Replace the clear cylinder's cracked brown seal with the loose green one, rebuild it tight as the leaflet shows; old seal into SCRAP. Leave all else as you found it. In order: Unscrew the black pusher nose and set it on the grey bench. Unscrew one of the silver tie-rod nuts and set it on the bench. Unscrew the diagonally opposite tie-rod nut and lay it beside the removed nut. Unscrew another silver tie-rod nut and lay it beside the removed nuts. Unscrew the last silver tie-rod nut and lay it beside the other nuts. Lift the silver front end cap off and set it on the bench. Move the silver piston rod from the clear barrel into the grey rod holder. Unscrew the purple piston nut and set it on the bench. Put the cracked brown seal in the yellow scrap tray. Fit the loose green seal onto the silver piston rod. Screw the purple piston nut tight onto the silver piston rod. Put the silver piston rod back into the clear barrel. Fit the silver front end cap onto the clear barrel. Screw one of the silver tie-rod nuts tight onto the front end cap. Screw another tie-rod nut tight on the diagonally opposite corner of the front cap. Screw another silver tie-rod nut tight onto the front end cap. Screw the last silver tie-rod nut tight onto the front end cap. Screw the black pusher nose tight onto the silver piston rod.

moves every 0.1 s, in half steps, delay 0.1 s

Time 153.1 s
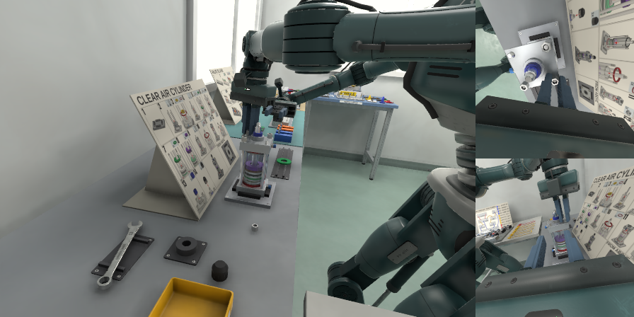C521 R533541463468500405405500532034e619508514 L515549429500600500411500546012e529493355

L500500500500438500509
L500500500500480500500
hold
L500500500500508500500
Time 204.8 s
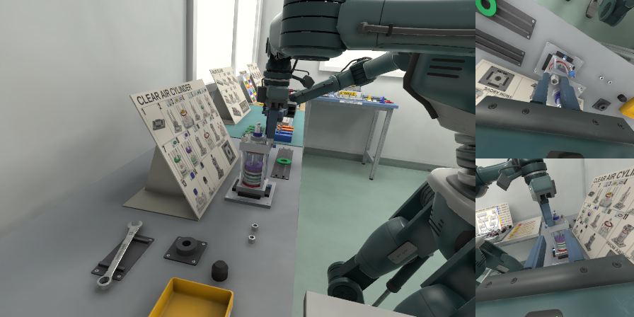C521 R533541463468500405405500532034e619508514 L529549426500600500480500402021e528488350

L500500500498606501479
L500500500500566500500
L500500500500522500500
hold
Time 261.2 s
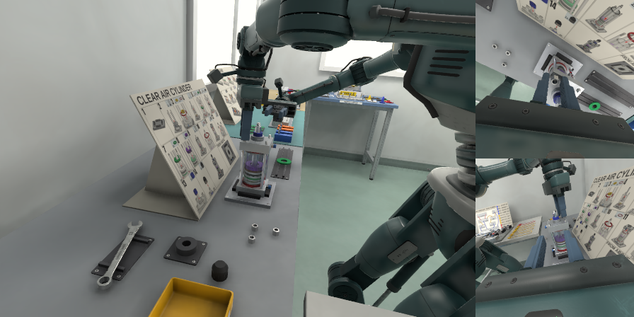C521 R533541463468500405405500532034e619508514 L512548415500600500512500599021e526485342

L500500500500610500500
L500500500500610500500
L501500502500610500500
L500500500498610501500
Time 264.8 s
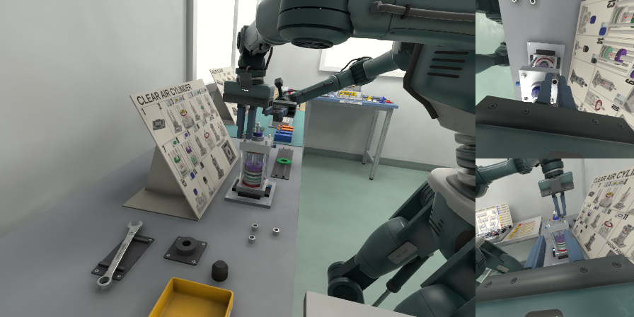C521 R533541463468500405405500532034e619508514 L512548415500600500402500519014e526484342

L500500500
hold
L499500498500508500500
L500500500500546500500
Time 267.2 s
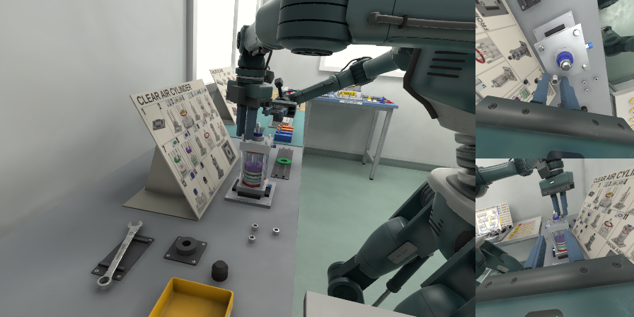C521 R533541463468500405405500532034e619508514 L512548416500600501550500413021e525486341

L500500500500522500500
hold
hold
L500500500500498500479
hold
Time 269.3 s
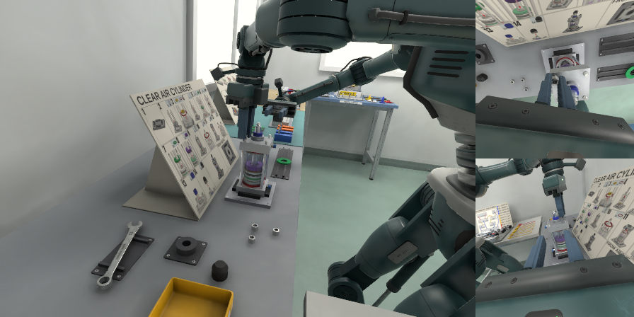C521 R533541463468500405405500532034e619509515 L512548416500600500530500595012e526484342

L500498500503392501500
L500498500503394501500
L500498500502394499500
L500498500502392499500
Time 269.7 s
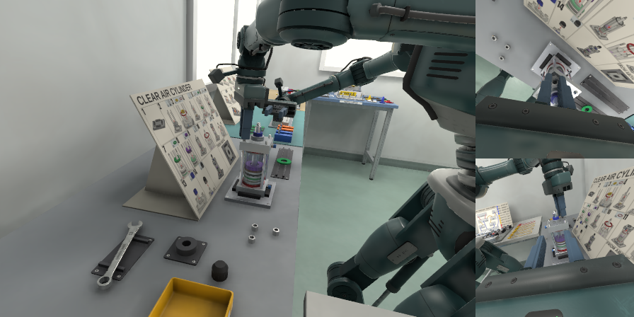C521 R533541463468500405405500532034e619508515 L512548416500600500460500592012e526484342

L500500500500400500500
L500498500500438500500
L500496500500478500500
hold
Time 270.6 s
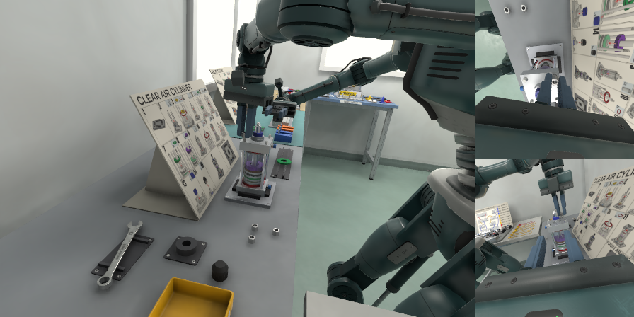C521 R533541463468500405405500532034e619508515 L512546415500600500416500554012e526482341

L525484446500516500500
L537492417500522500500
L544502397500524500500
L546518391499526498500
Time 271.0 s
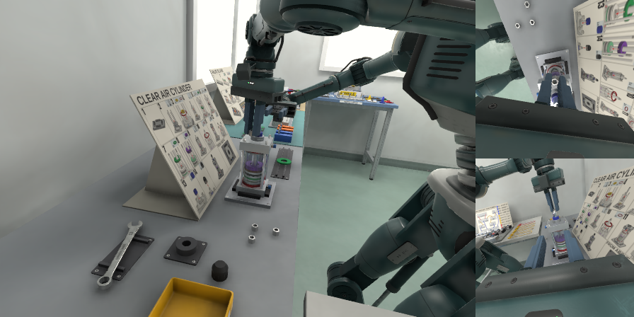C521 R533541463468500405405500532034e619508515 L519543398499600501425499567012e525480323

L543536395499528498500
L535562404497528499500
L523582417497526499500e518530429
L517594430499526498500
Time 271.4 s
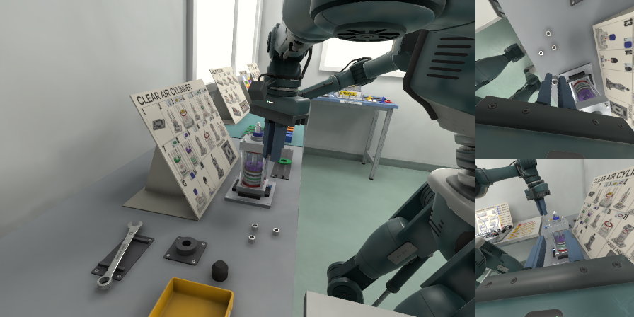C521 R533541463468500405405500532034e619508515 L527556377499600500441500581012e529485303

L512602439499526498500
L508604448500524500500
L506598460500522500500
L504580478498516501500e505534497
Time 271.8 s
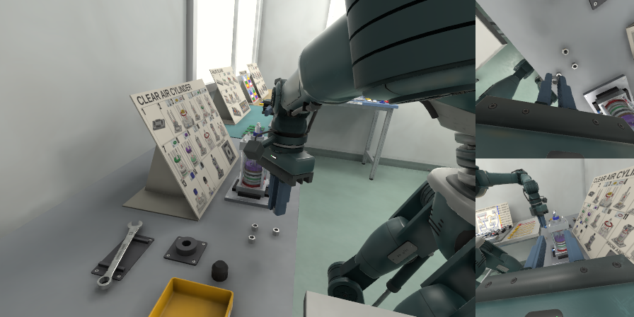C521 R533541463468500405405500532034e618508514 L528576367500600500455500589012e532496295

L501560493498508501500e499522510
L500536500
L499520498
hold
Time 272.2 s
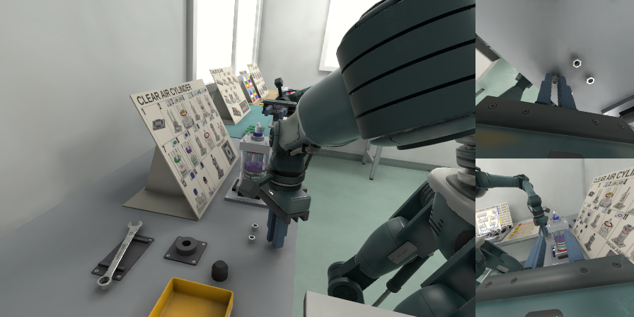C521 R533541463468500405405500532034e618508514 L529588365500600500460500592012e532499297

hold
L498502501500500500510
L500502500500500500509
hold
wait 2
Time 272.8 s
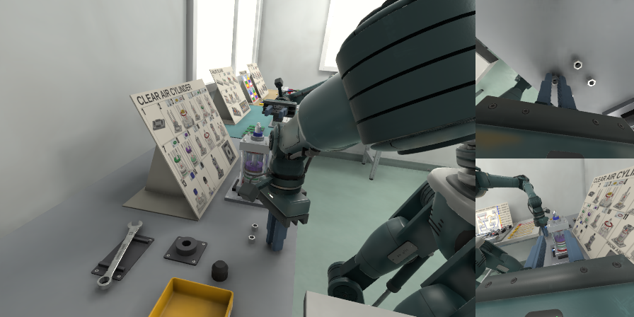C521 R533541463468500405405500532034e618508514 L529588365500600500460500592012e532500297

hold
L499496503
L499474503500502500500
L499450503500506500540
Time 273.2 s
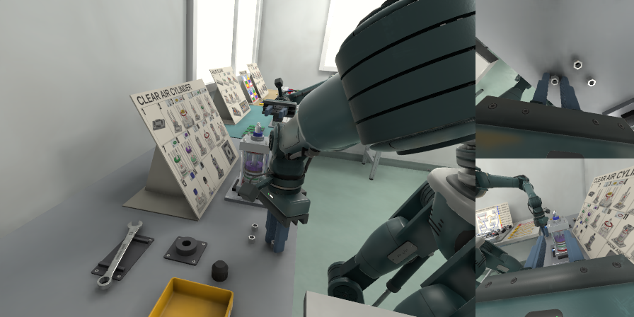C521 R533541463468500405405500532034e618508514 L529584365500600500461500592021e532499297

L499424507500510500540
L498404517502514499540
L495396532500518500540e489442513
L492398545500520500540
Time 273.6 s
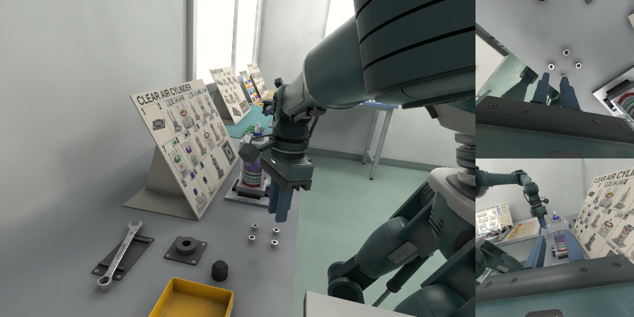C521 R533541463468500405405500532034e618508515 L528566369500600500470500595021e531488296

L493400554500524500540
L492406557499524498540
L489414567500524500540
L488426579500526500540
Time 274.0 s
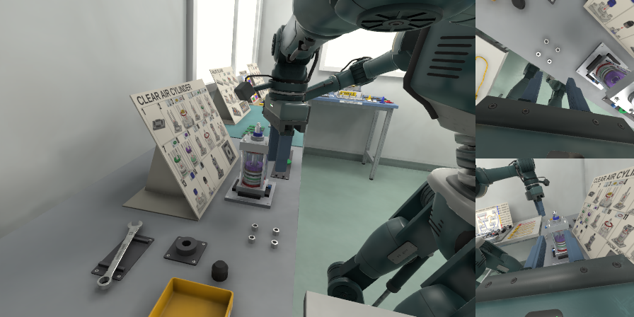C521 R533541463468500405405500532034e619508515 L526545382500600500488500599052e528479307

L487446593500526500540
L484466604500526500533
L482484610500526500500
L484496609500524500500
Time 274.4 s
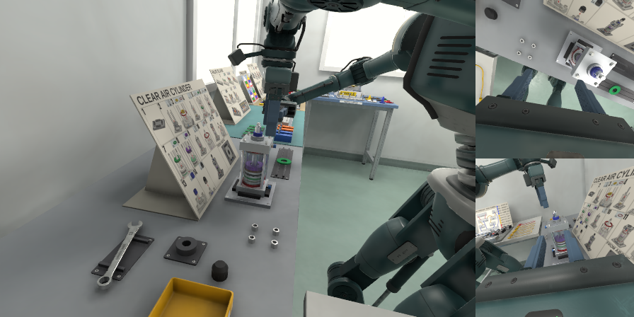C521 R533541463468500405405500532034e619508515 L523537404500600500509500600088e525476329

L486510596501522502500
L487522577501518502500
L492528543501514502500
L495528512501508502500
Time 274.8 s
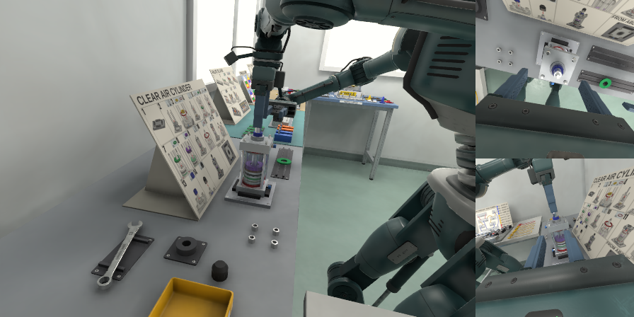C521 R533541463468500405405500532034e619508515 L521541421500600500524500597094e527479346

L497518499
hold
hold
L499518498
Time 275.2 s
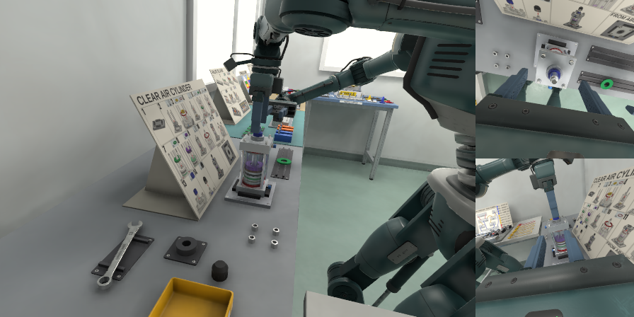C521 R533541463468500405405500532034e619508515 L521542421500600500524500597094e527480346

L497536499
L497546499500502500500
L500546500
L500536500
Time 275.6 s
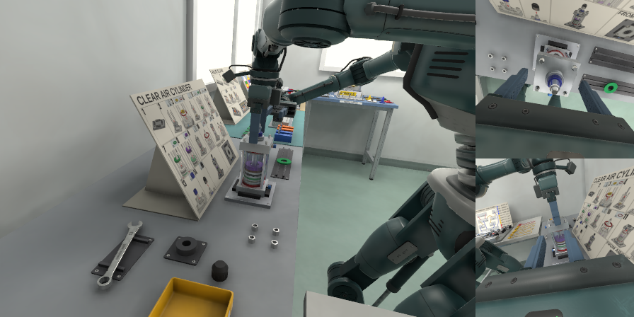C521 R533541463468500405405500532034e619508515 L520551421500600500525500597094e526485346

L500526500
hold
L500504500
L500500500500500500460
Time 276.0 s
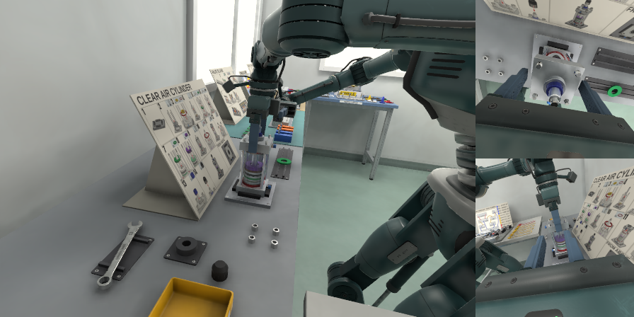C521 R533541463468500405405500532034e619508515 L520555421500600500525500597093e527486346

L500500500500500500460
L500500500500500500460
L500500500500500500460
L500500500500500500490
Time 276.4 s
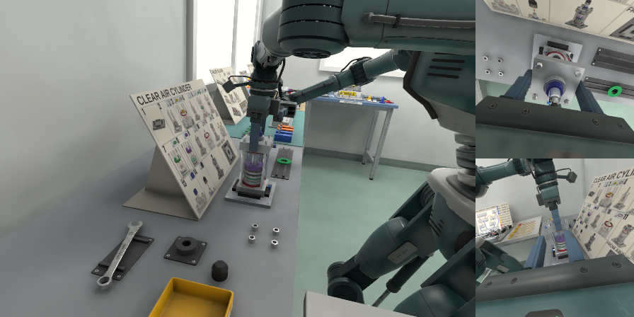C521 R533541463468500405405500532034e619508515 L520555421500600500525500597075e527487346

L500500500500500500490
L500500500500500500490
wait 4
L500492500
L500482500
L498468501
L500460500e500474500
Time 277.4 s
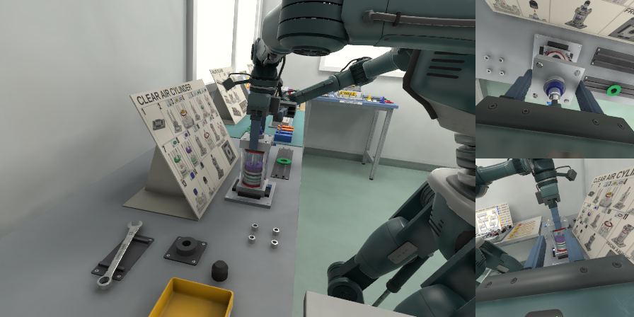C521 R533541463468500405405500532034e619508515 L520551421500600500525500597075e526485346

L500452500e501468497
L501444502
L501428502
L501416493
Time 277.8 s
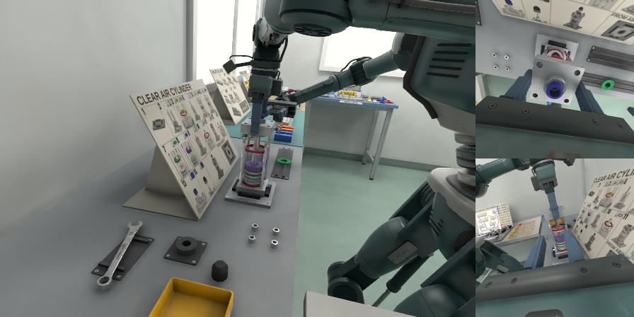C521 R533541463468500405405500532034e618508514 L520537421500600500525500597075e527478346

L501434456
L503462417
L505482391
L506496381
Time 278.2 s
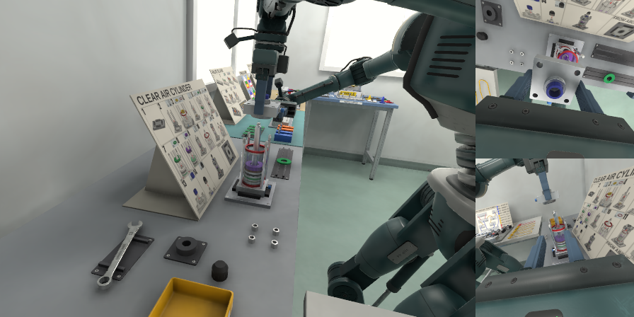C521 R533541463468500405405500532034e618508514 L521529405499600500525500597075e526472329

L505506379
L503518380
L503534384
L504550389
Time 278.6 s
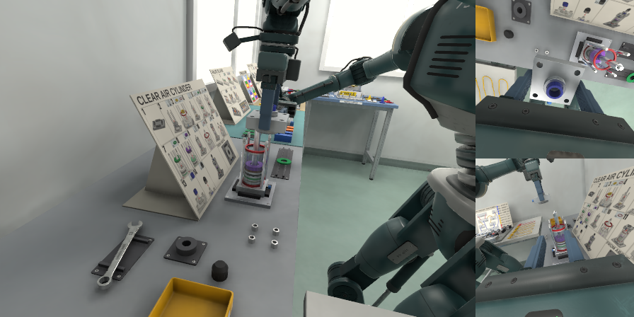C521 R533541463468500405405500532034e619508514 L521535376499600500525500597075e529475304

L505568400
L504580411e537534421
L503588421e536534435
L504594427e534538445
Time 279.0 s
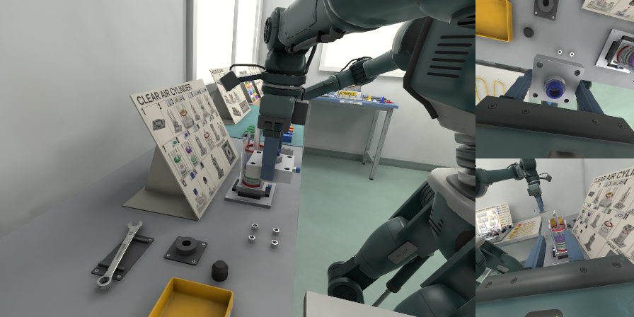C521 R533541463468500405405500532034e618508514 L522553357500600500525500597075e537483286

L503596430e534538454
L503594435e532536462
L503590446
L502582462
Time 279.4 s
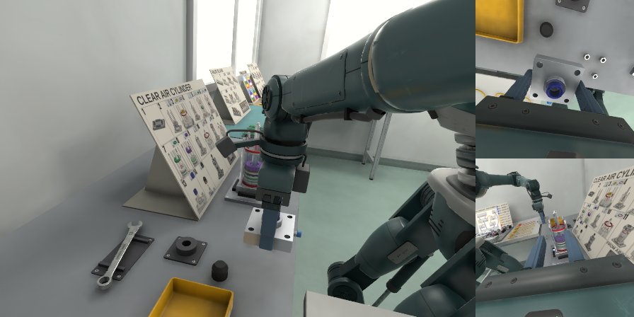C521 R533541463468500405405500532034e619508515 L522572345500600500525500597075e544491277

L499566482
L500550496
L500532500
L500516500
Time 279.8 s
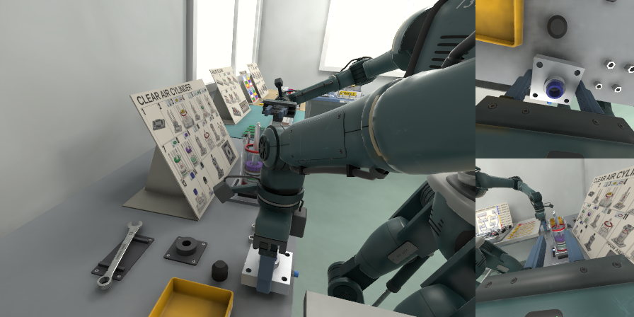C521 R533541463468500405405500532034e619508514 L522585342500600500525500597075e544497278

L501504502
hold
hold
L500498500
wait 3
L500500500500500500519
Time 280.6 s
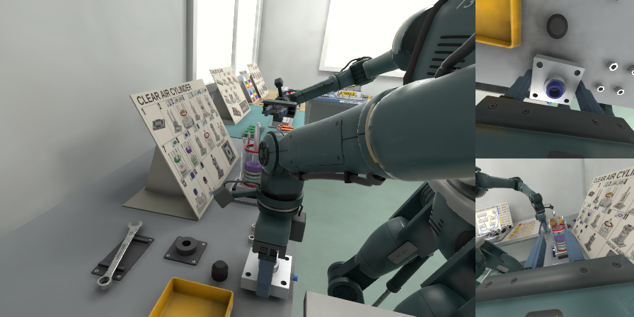C521 R533541463468500405405500532034e618508515 L522585343500600500525500597075e544497278

hold
hold
hold
hold
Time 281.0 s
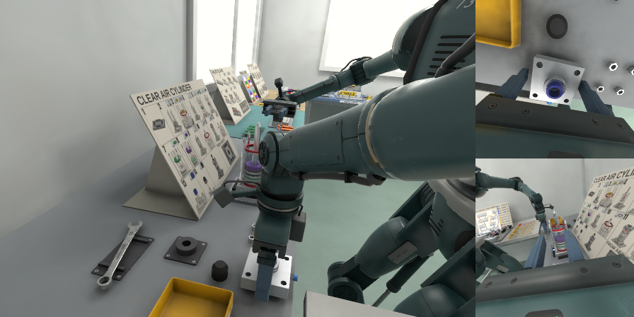C521 R533541463468500405405500532034e618508515 L522585343500600500525500597094e544497278

L500482500
L500460500500500500460
L501432506500500500460
L500410516500500500460
